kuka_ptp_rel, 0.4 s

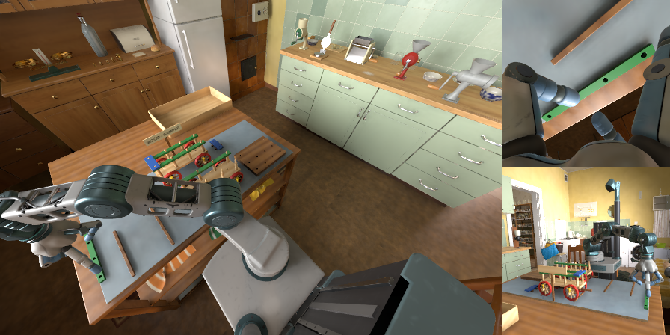R joints -11 -48 54 53 2 73 -44, 496 470 846, 0 -1 -100, -20 98 -1, 30, tips 0 -25 128, 124 0 139, 0 24 127, -124 0 138. Torso joints 525. Base. Camera -2 116 1490, 47 -40 -79, -65 -76 0

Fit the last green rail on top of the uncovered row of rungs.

PTP_REL {A1 -1.99, A2 2.18, A3 2.91, A4 -1.92, A5 -0.63, A6 -0.70, A7 -2.72}
GRIP(30.3)
